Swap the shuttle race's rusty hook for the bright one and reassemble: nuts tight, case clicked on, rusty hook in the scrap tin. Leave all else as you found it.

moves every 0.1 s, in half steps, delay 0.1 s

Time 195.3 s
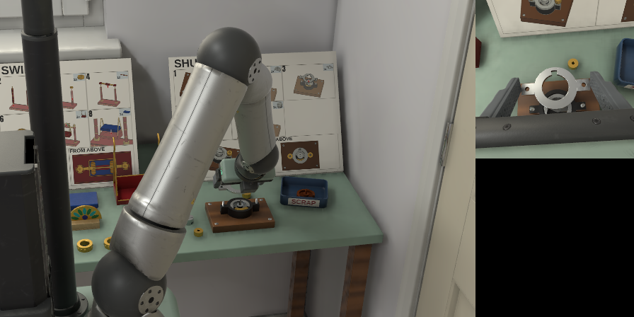C529 R511732630485570570598500521091e501618537

R504518480
hold
hold
R500500500
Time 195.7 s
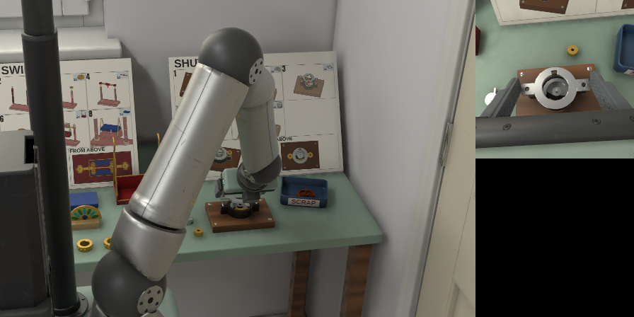C529 R511734627485570570598500521091e502619537

hold
R500502500
R500508500
R500514500
R500516500
R500516500
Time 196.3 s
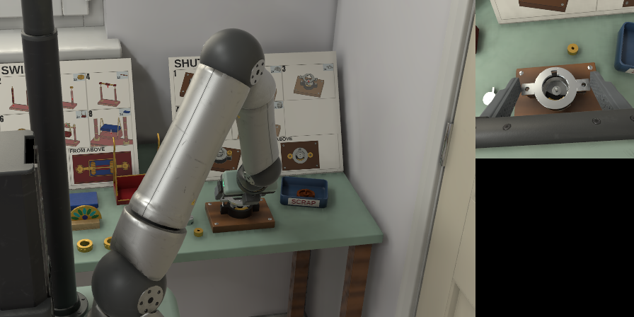C529 R511736627485570570598500521091e503620539

R500514500
R501512498
R501506498
R500502500
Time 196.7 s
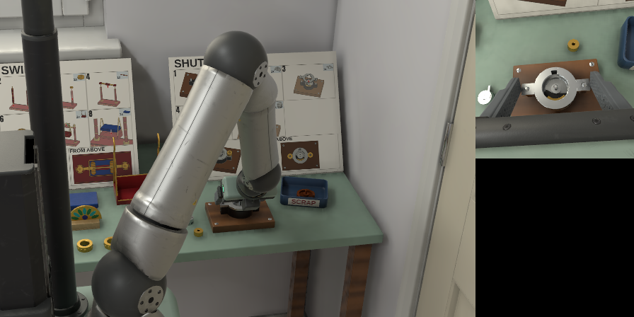C529 R511739627485570570598500521091e504621540

hold
hold
R500502500500500500513
hold
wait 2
